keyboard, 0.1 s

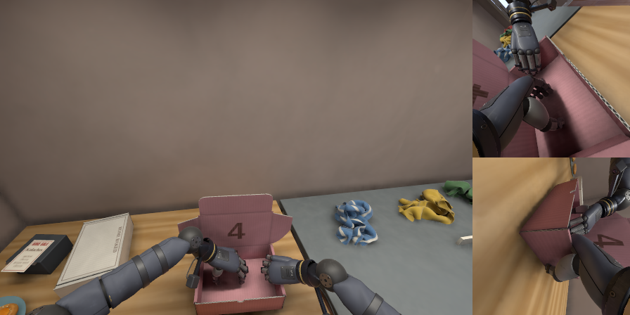R 130 663 368, -5 81 59, -100 -2 -5, 6, tips 14 37 123, 21 58 124, 5 59 124, -12 59 122, -28 60 109. L -23 667 345, 2 100 0, -100 2 -5, 61, tips 17 -9 125, 21 -85 125, 3 -85 125, -13 -86 122, -28 -88 109. Base. Head -12 30. Camera 685, 0 50 87, 100 0 0

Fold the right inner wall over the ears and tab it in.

R> f8 i1 q1 x6 thumb -1 -3 1 index 0 2 1 L> f5 s1 l1 x2
